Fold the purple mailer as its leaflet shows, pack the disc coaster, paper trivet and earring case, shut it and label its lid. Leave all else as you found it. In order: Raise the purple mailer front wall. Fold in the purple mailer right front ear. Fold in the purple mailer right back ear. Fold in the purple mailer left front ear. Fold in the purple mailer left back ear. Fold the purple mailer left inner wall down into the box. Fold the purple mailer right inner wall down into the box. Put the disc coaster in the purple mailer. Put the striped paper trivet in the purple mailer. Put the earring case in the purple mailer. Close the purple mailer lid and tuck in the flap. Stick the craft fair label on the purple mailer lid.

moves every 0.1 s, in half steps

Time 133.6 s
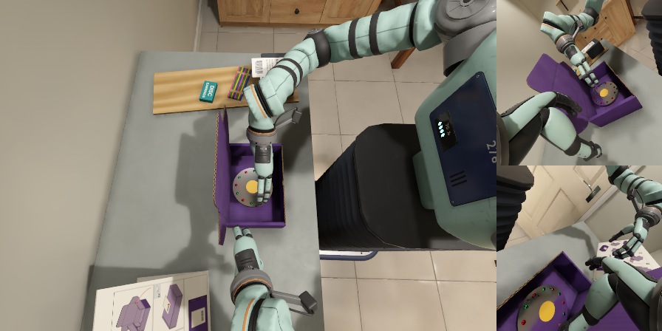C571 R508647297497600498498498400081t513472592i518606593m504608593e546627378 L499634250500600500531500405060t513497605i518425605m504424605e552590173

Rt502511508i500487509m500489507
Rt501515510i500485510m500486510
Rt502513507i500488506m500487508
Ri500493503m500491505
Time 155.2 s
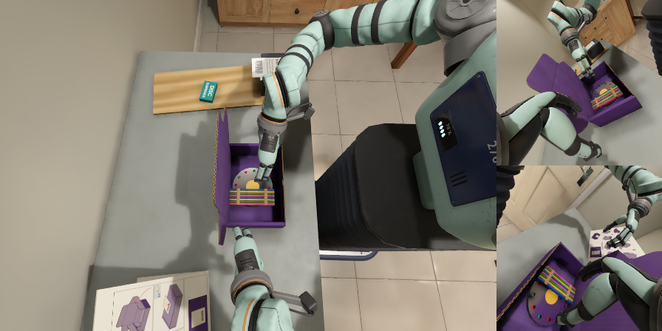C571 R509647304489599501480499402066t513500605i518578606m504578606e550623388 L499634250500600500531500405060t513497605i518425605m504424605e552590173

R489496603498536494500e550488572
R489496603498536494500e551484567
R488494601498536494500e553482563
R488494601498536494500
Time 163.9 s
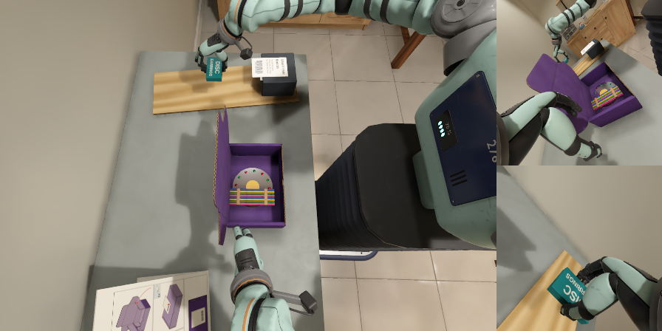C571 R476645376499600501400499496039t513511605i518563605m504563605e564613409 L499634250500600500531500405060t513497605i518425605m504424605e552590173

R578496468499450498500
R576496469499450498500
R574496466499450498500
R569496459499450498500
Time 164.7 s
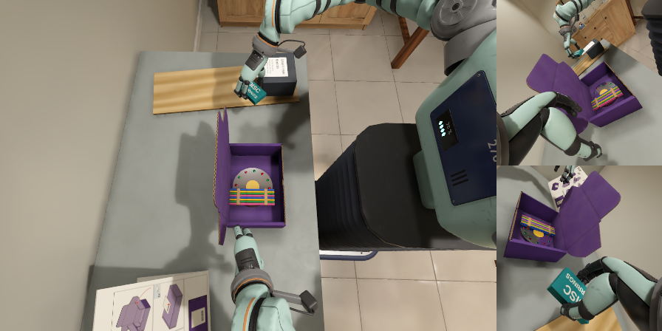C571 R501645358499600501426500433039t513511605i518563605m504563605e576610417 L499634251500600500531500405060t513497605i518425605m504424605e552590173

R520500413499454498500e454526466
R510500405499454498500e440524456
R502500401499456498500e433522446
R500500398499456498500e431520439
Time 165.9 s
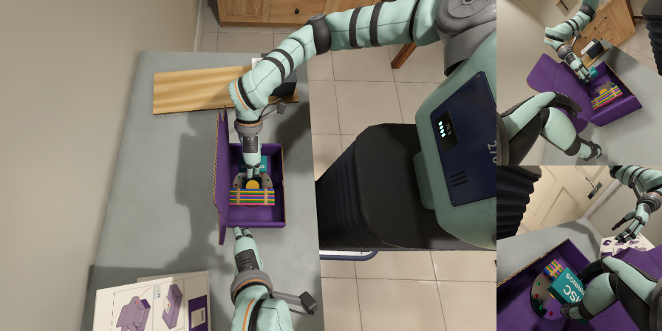C571 R502654306500600500499500400039t513511605i518563605m504563605e546622384 L499634250500600500531500405060t513497605i518425605m504424605e552590173

R502548503
R504554502
R503560501
R503554501
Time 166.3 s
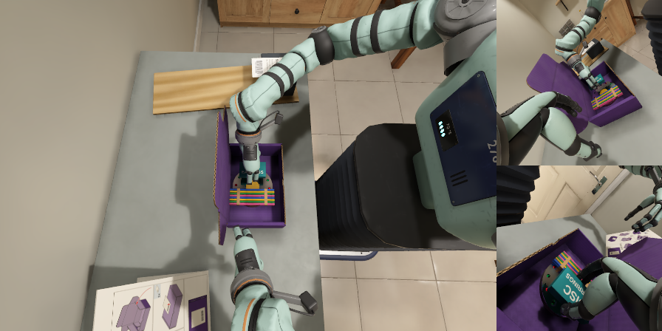C571 R503668306501600500499500400039t513511605i518563605m504563605e550628381 L499634250500600500531500405060t513497605i518425605m504424605e552590173

R501544502
R501532502
R501520502
R503508501
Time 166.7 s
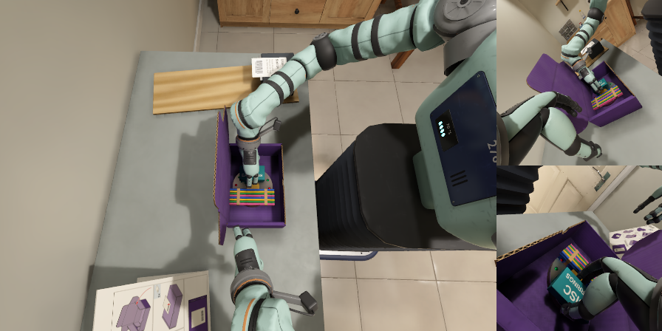C571 R502675306500600500499500400039t513511605i518563605m504563605e552632379 L499634250500600500531500405060t513497605i518425605m504424605e552590173

hold
hold
Rt500516497i500490498m500494498 L510464500501502502500t500501500i500499500
Rt500506500i500496500m500498500 L514438500501508504500
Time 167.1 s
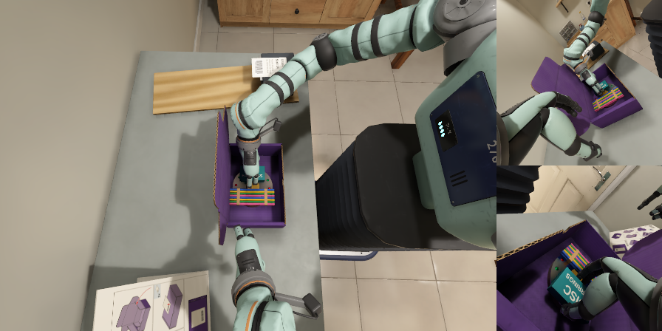C571 R503675306500600500499500400039t513511605i518563605m504563605e553632379 L500629250499600500530501404061t513497605i518424605m504424605e552589172

Rt500499500i500501500m500501500 L505452507505522514500
Ri500501500m500501500 L491478516508536521500
R501498502t500499500i500502500m500502500 L483494521510540525500
R501494502t500498500i500502500m500502500 L482498523511542526500
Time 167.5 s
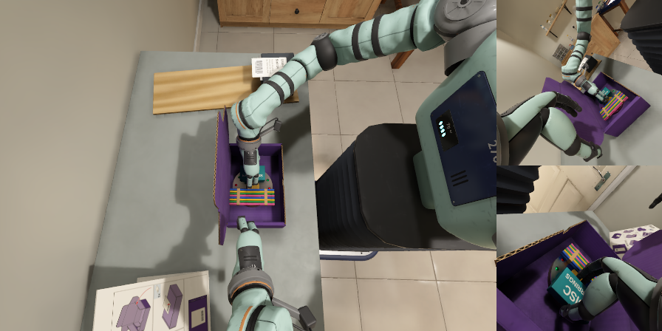C571 R503675306500600500499500400044t513508605i518565606m504565606e553632379 L497625254484598509502510400061t513498605i518424605m504424605e551590173

R501474502t500495500i500507500m500507500 L482496523509542528500
R501450502t500494500i500508500m500508500 L482496523508540526500
R503426501t500497500 L482496523508542526500
R503412501 L482496520509542528500
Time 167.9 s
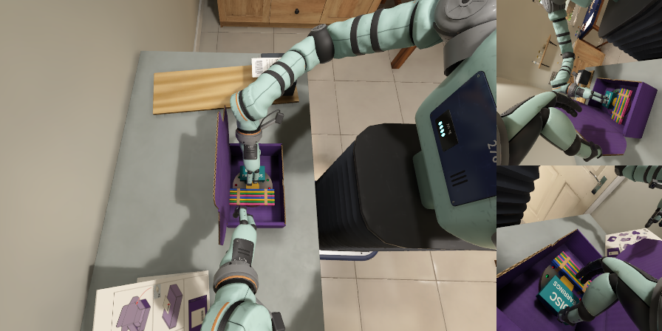C571 R503665306500600500499500400056t512504605i518572606m503573606e550627382 L493625258471593522472514405061t513498605i518424605m504424605e548598178

R501404502t500501500e474460511 L482498520509542528500
R502404506498502501500t500497500i500504500m500504500 L482498520508538526500
R503418537494522502500t500496500i500506500m500505500 L489496512506522515500
R505434570488542501500
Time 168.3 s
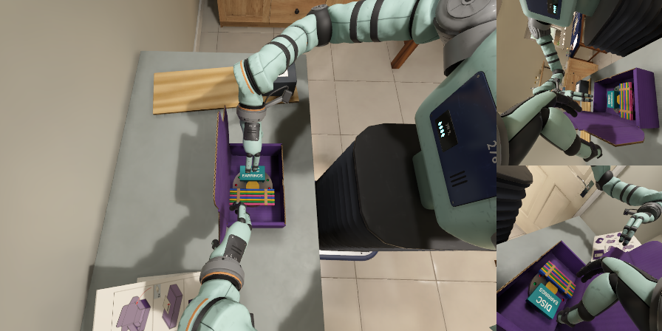C571 R502644311498600497487497401063t512501605i518578606m503577606e547619389 L488625262464586537446513417061t513498605i518424605m504424605e544603183

R507440583485548503500
R509442584485550506500
R505448574485550503500e559490561
R499456562486544505500t500501500i500498500m500498500
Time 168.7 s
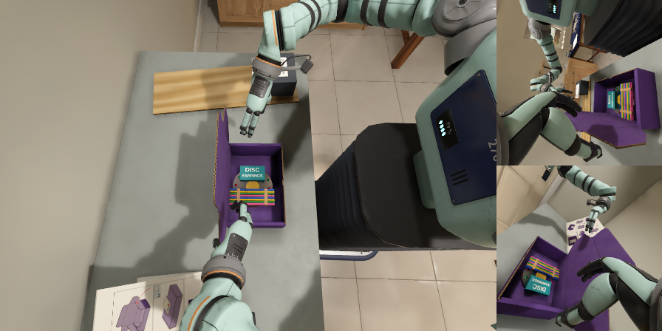C571 R504632328492599487452485414066t512500605i518579606m503578606e560615405 L489624263463586536446512417061t513498605i518424605m504424605e544603183

R492466545491514511500t500504500
R491474528498480518500t501516500i499491500m500495499
R487482516503462522500t500501500i500499500m500499500
R483488504503454522500m500501500
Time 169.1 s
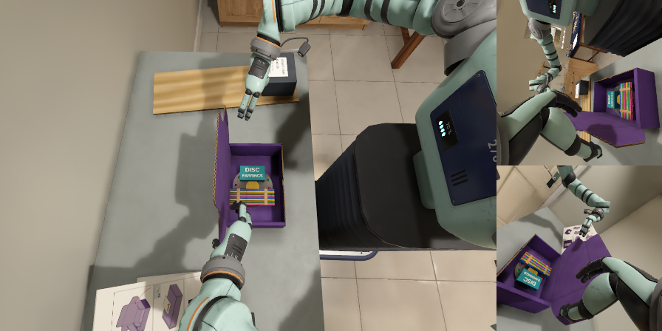C571 R500627334480597484469478408054t513507605i518574606m503575605e565614409 L489624263463586536446512417061t513498605i518424605m504424605e544603183

R482492498503452522500
R481492496503454525500
R482492495503454525500
R483492497504454524500e471508472
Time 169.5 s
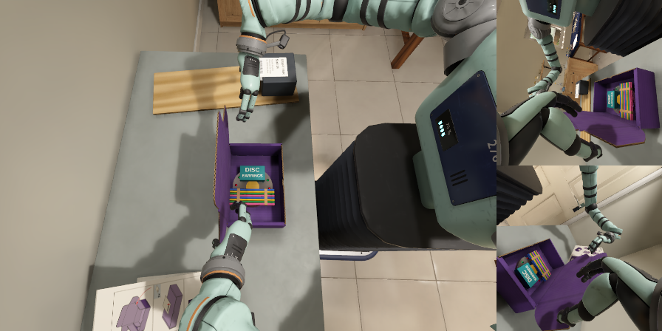C571 R495626333470593477508478403061t512503605i518576606m503576605e560615405 L489624263463586536446512417061t513498605i518424605m504424605e544603183

R481494496504454524500
R481494496503454525500
R481492496503454525500
R483492497503458522500
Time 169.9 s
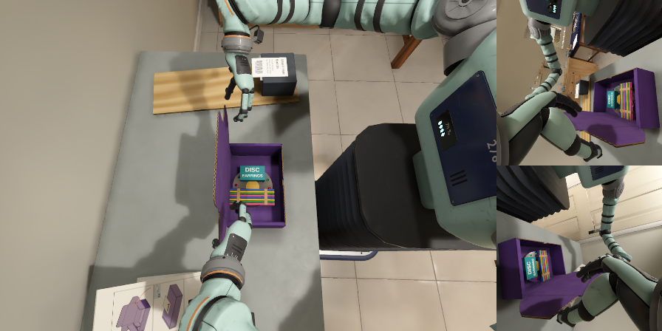C571 R490625332464587466545485412061t512503605i518576606m503576605e553615399 L488624263463586536446512417061t513498605i518424605m504424605e544603183

R492494498502474513500
hold
R503498501
hold
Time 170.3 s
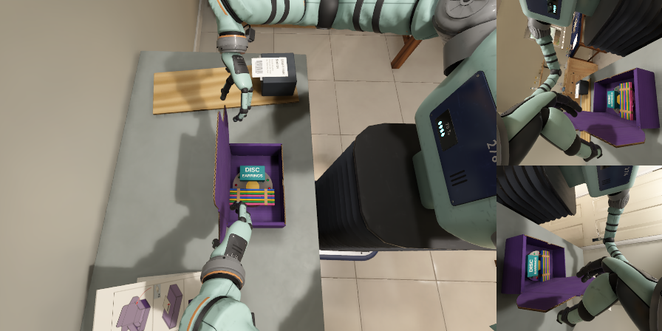C571 R489624332463586464552487416061t512503605i518576606m503576605e551614397 L489624263463586536446512417061t513498605i518424605m504424605e544603183

hold
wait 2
R500498500
hold
hold
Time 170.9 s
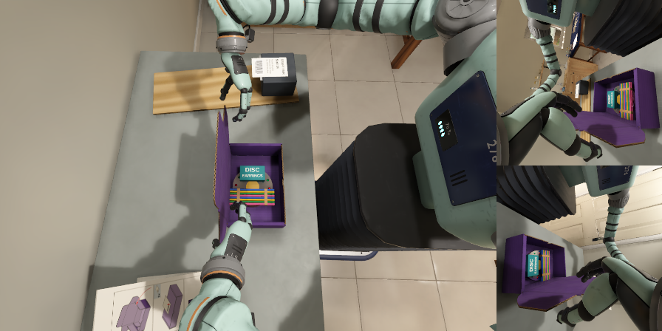C571 R489625332463586464552487416061t512503605i518576606m503576605e551614397 L489624263463586536446512417061t513498605i518424605m504424605e544603183

hold
R498512494500502500500t500501500i500499500m500499500 L496512508
R494526487500504500500t501506500i500496500m500498500 L489526512
R490532485500504500500t500501500i500499500m500499500 L488532514
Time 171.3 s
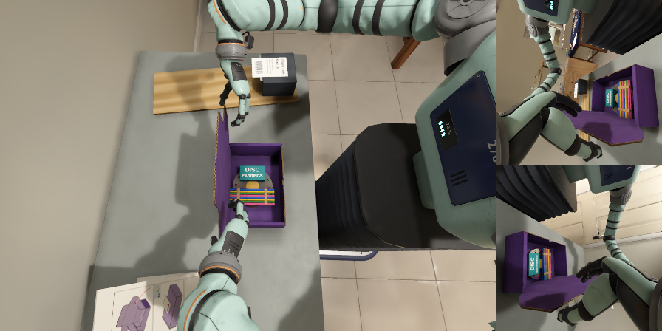C571 R488629330463586465550487415057t513505605i518574606m503575605e551616396 L487629264464586536446513417061t513498605i518424605m504424605e543605185

R491530487502506499500m500499500 L489530515500496500500t500498500i500502500m500501500
R493526486501514497500i500501500 L490526514498488497500t500495500i500504500m500502500
R495520489502522496500t500501500i500499500m500498500 L494518512498478494500t500499500i500503500
R502508492503532491500t500507500i500496500m500498500 L504508509499466491500t500496500i500504500m500502500
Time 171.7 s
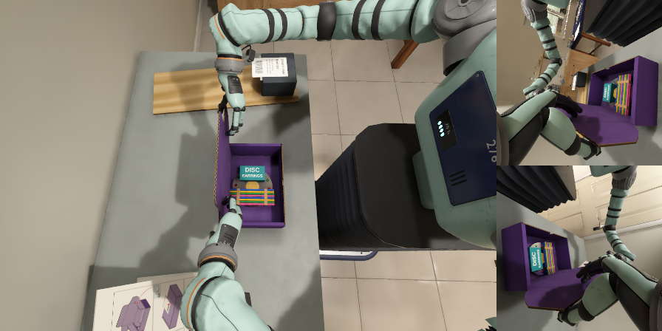C571 R486635327461588471538487409057t512505605i518574606m504574605e551620393 L484635267463588531458514410056t513495605i518427605m504425605e543608188

R510498493503542486500t501517499i499490500m500495499 L509498506498458487500t500486500i499510500m500506500
R513494494501546484500t503531495i499481498m500489499 L511496505499456484500t502472496i499518498m500510499
R513496494499546481500t504539488i499474494m500483497 L512496506499454481500t503463490i499523495m500515497
R511496492496544481500t503524493i500485497m500488498e509504506 L512496506501454480500t503478494i500512497m499510498
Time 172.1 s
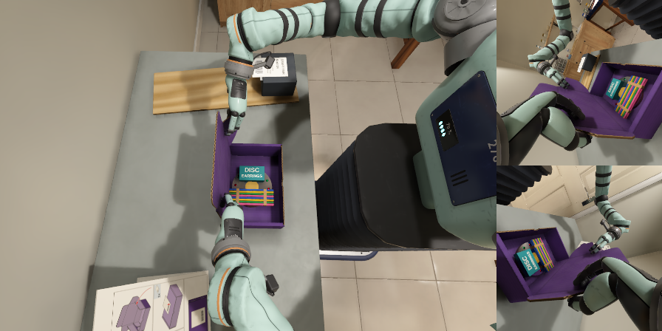C571 R488635326466593485503485401013t512532601i517551602m504563604e554620397 L487635268467593517493515401018t512472602i517448602m505435604e545605184

R511496492496544481500t503516494i500490497m499488498e507504503 L511494509504456481500t503485495i500509498m499512498
R512494489492542479500t501502499i500501501m499496500 L512494511507458478500t502496499i500499501m499505500
R512494489490542478500t500491503i500508503m500500502 L514494512511458478500t501506502i500492503m499501501
R509494489488542479500t500481504i501515503m500507502 L511494512512458479500t500514503i501486503m500495502
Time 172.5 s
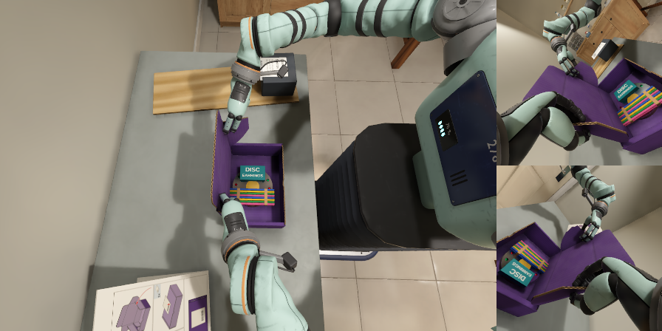C571 R490634325476596488472482406009t511532601i517550603m504557603e556620398 L489634269477596513523519405015t511472602i517448603m504442603e545603182

R509494489484540480500t501482504i501513503 L508494511514458478500t502514502i501488502m499494502
R506496488480540482500t503486502m499508501 L507494510518458480500t503511502m499494502
R505498489479540483500t504497501i500499500m499501501 L507496510520460484500t504500501i500502501m499500501
R505498489478540486500t504505500i500498500m499502501e518530487 L505496511522460487500t504490499i500503500m500501500
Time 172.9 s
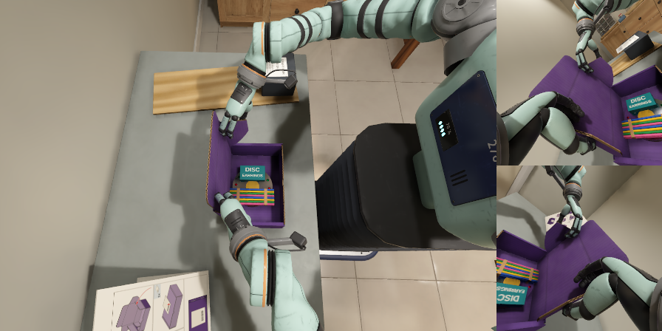C571 R491634322486597479439475425036t510513605i518561605m504563605e558623398 L490634272487597521558525422036t510486605i518439605m503438605e547605182

R503496491476542490500t504517498i500493499m500497500e522538482 L504498512524458488500t504475495i499512498m500506498
R503498491477542494500t504526494i499488497m500494498 L504498512524458493500t505465488i499518494m500510497
R503498491474542498500t505530490i499484495m500491497 L502498510525458497500m500509497
R502498489474542501500t501495501i500504501m500499500 L502498510524458500500t501514503i501492502m500498501
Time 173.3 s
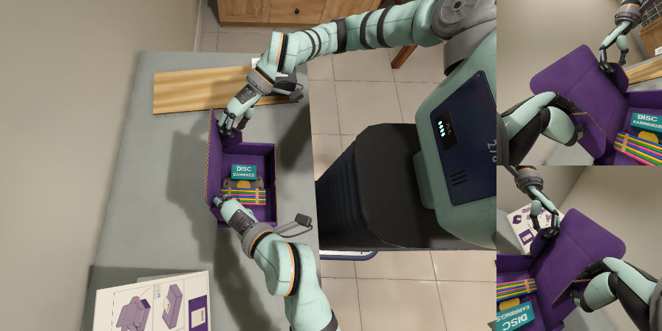C571 R491634319481592466418466454004t512536600i517548602m503557604e564632394 L490634275483592534580534450001t511462599i517452602m503445603e551614184

R503498491480536502500t501481504i501511503m500504502 L503498508521464502500t502525506i501487504m500495502
R503496498498506501500t501472504i501517503m500509502 L503496501504494502500t503532505i501481503m500489502
R502496506517472503500t502479501i500509501m500506501 L503496493483526504500t503524501i500490501m500492501
R501496512525458505500t502485500i500504500m500503500 L500496490473542504500i500496500m500496500
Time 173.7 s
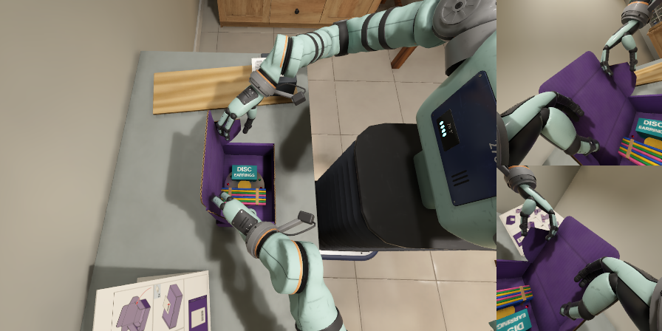C571 R492634319479592466418465455041t513511605i518564606m503564606e565633393 L491633275480592535580536451044t514492605i518435606m503436606e552617184

R502494513528456505500t500501500i500499500m500499500 L500494490473546504500t499497500i500501500
R504492512528454505500t499502500i500504500m500505500e468452520 L502490489475544505500t498496500i500496500m500496500
R505488511526454506500t499504500i500505500 L505488487474544508500t498495500i500496500
R507484510521456512500 L507484485478544513500e488464496
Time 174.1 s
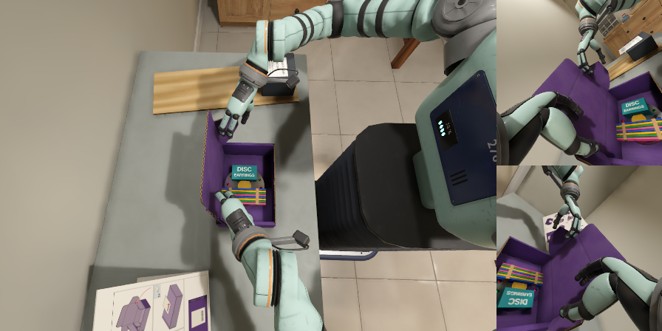C571 R492632322484597481444475421047t513509605i518568606m503568606e559622399 L491632272485597520552525418047t513492605i518432606m503432605e547602181

R506482513520456518500 L506482488481544518500
R506480513519456521500 L506480488482544523500t500499500
R507476514518456522500t500499500i500502500m500502500 L508476487482544523500t500501500i500498500m500498500
R515456519515456521500 L515456483486544522500
